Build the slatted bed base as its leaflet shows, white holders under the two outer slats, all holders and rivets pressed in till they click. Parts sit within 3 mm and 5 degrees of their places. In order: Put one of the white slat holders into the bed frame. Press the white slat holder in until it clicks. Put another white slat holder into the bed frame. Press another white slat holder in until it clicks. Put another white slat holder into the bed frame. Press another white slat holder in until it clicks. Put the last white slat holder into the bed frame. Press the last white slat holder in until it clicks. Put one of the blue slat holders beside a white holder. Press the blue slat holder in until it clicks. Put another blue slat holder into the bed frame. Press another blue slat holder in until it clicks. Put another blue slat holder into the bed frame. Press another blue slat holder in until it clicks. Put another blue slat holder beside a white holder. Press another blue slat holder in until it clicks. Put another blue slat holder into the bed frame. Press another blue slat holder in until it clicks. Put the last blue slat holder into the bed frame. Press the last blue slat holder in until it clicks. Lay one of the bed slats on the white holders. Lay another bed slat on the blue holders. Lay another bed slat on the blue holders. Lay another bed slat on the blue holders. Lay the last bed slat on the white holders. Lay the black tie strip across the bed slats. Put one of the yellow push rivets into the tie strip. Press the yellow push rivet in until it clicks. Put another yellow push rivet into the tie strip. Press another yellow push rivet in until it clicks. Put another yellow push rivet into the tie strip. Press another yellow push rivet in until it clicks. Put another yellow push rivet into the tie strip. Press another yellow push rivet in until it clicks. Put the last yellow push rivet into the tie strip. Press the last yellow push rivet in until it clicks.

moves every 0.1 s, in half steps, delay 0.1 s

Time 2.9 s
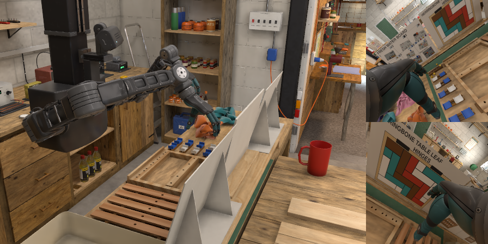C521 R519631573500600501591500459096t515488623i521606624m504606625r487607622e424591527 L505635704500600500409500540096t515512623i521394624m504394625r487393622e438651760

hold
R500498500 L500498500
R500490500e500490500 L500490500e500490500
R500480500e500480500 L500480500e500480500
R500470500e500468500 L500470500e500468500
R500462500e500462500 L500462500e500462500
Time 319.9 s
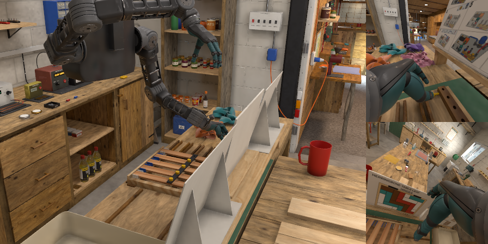C521 R521570589500600501577500436096t515488623i521606624m504606625r487607622e417529571 L561694693559578479456508410013t515473624i515433625m506457574r490460566e464646750

L510536503
L510546499500498500500
L508544498
L505534498
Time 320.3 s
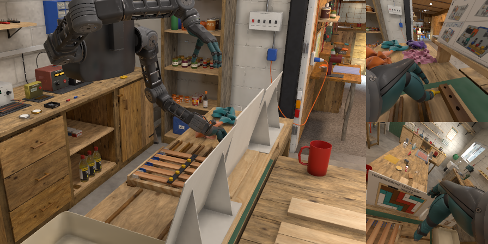C521 R521570589500600501577500436096t515488623i521606624m504606625r487607622e417529571 L563702694560578481460508408013t515473624i515433625m506457574r490460566e464647746

L503518499
hold
L500502500
hold
hold
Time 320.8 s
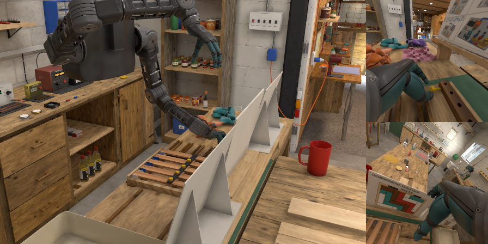C521 R521570589500600501577500436096t515488623i521606624m504606625r487607622e417529571 L564705694560578481460508409013t515473624i515433625m506457574r490460566e465647744

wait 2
L506508497
L515518494
L516520493
L513516493
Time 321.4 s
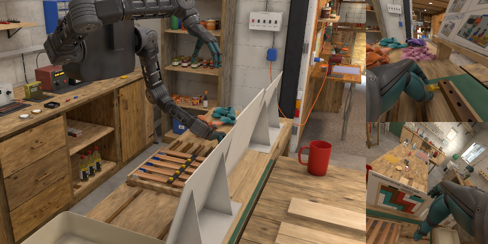C521 R521570589500600501577500436096t515488623i521606624m504606625r487607622e417529571 L565707693560578481460508409013t515473624i515433625m506457574r490460566e466647742

L506510497
hold
Lt499501500
Lt499495500i500504500
hold
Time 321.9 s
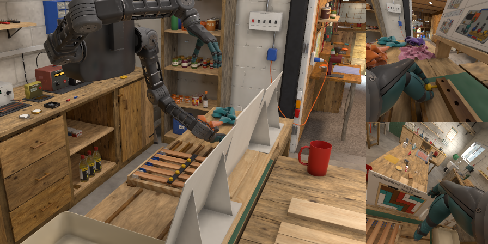C521 R521570589500600501577500436096t515488623i521606624m504606625r487607622e417529571 L567709692560578480460508409013t516472624i515433625m506457574r490460566e467648740

Li500504500
Lt499496500i500504500
Lt499496500i500505500
Lt499499500i500501500
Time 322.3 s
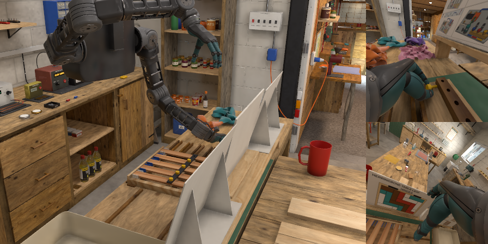C521 R521570589500600501577500436096t515488623i521606624m504606625r487607622e417529571 L567709692560578480460508409007t516468625i515437625m506457574r490460566e467648740

Lt499495498i501505498m500500499r500500499
Lt500490497i502509497m500500497r500500497
Lt500488496i502510496
Lt499492498i500506498m500500497r500500497
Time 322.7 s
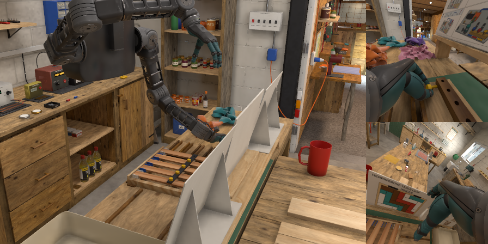C521 R521570589500600501577500436096t515488623i521606624m504606625r487607622e417529571 L567709692560578481460508409005t516468624i516439625m506456573r490460565e467648740

Lt499496499i500503499m500500497r500500497
Lm500500497
Lm500500497r500499498
Lm500500497
